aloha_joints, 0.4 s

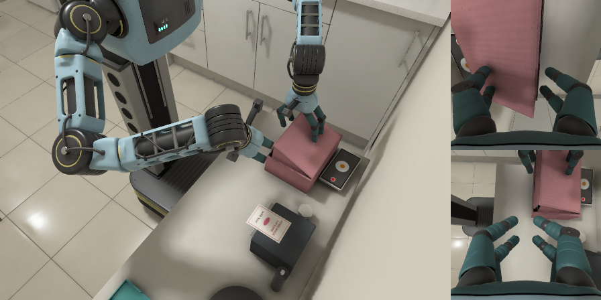R joints 42 46 -37 103 87 -89 40, 470 -143 160, -2 54 -84, 100 3 0, 22, tips 19 -19 131, 19 19 131, -19 19 131, -19 -19 131. L joints 84 18 -95 81 -98 80 -120, 516 38 97, 7 0 -100, -99 7 -7, 84, tips 17 37 130, 19 -63 130, -19 -62 130, -19 33 132. Torso joints 666. Base. Camera 686 -554 755, -36 49 -80, 82 57 -2
[1.466, 0.318, -1.665, 1.414, -1.718, 1.396, -2.096, 0.75, 0.017, 0.037, 0.130, 0.019, -0.063, 0.130, -0.019, -0.062, 0.130, -0.019, 0.033, 0.132, 0.741, 0.795, -0.649, 1.802, 1.523, -1.549, 0.698, 0.20, 0.019, -0.019, 0.131, 0.019, 0.019, 0.131, -0.019, 0.019, 0.131, -0.019, -0.019, 0.131, 0.666, 0.000, 0.000, 0.000]

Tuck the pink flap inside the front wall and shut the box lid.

[1.446, 0.314, -1.637, 1.415, -1.579, 1.506, -2.110, 0.72, 0.017, 0.035, 0.130, 0.019, -0.061, 0.130, -0.019, -0.061, 0.131, -0.019, 0.038, 0.132, 0.742, 0.795, -0.649, 1.800, 1.523, -1.549, 0.697, 0.20, 0.019, -0.019, 0.131, 0.019, 0.019, 0.132, -0.019, 0.019, 0.130, -0.019, -0.020, 0.131, 0.666, 0.000, 0.000, 0.000]
